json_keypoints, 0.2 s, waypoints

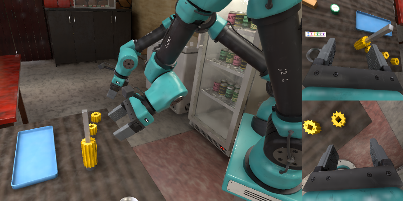R 749 62 155, 41 10 -90, 45 -89 10, 72. L 476 387 244, 62 56 -56, 75 -64 18, 72. Camera 156 800 602, 40 -79 -46, -88 -48 5
{"right": {"points": [699.7, 49.2, 264.1, 728.6, 102.5, 150.8, 769.8, 20.9, 160.2]}, "left": {"points": [401.7, 320.3, 310.8, 509.8, 357.5, 252.1, 441.3, 416.4, 235.3]}}

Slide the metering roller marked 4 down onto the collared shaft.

{"right": {"points": [715.8, 82.2, 236.1, 753.2, 138.5, 126.7, 784.5, 52.1, 131.7]}, "left": {"points": [369.3, 348.9, 344.8, 479.9, 384.1, 289.6, 411.5, 440.3, 265.0]}}
